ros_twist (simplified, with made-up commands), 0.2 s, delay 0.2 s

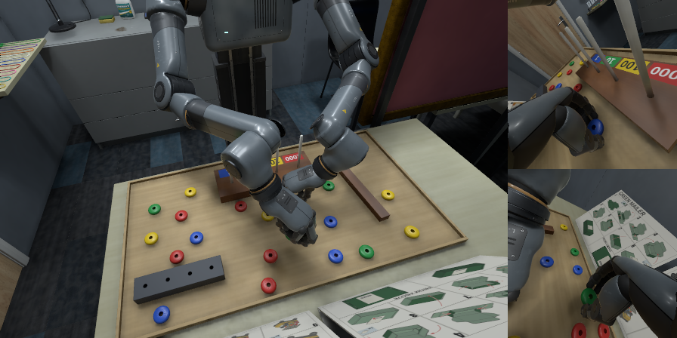R 696 -63 99, 1 -1 -100, 73 69 0, 28, tips 16 23 124, 25 68 125, 6 68 124, -13 41 57. L 556 3 22, 0 1 -100, 22 97 1, 29, tips 17 -23 124, 25 -68 125, 6 -67 125, -13 -41 58. Base. Camera 979 -208 631, -68 15 -72, 26 96 -4

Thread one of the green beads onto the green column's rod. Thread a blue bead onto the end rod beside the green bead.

right_twist: {linear: {x: -0.200, y: -0.022, z: 0.121}, angular: {x: 0.00, y: 0.01, z: -0.51}}
right_gripper: {position: 0.014}
right_thumb: {thumb_x: 0.000, thumb_y: 0.000, thumb_z: 0.000}
right_index: {index_x: 0.000, index_y: 0.000, index_z: 0.000}
right_middle: {middle_x: 0.000, middle_y: 0.000, middle_z: 0.000}
right_ring: {ring_x: 0.000, ring_y: 0.000, ring_z: 0.000}
left_twist: {linear: {x: 0.000, y: 0.000, z: 0.000}, angular: {x: 0.00, y: 0.00, z: 0.00}}
left_gripper: {position: 0.014}
left_thumb: {thumb_x: 0.000, thumb_y: 0.000, thumb_z: 0.000}
left_index: {index_x: 0.000, index_y: 0.000, index_z: 0.000}
left_middle: {middle_x: 0.000, middle_y: 0.000, middle_z: 0.000}
left_ring: {ring_x: 0.000, ring_y: 0.000, ring_z: 0.000}
cmd_vel: {linear: {x: 0.000, y: 0.000}, angular: {z: 0.00}}
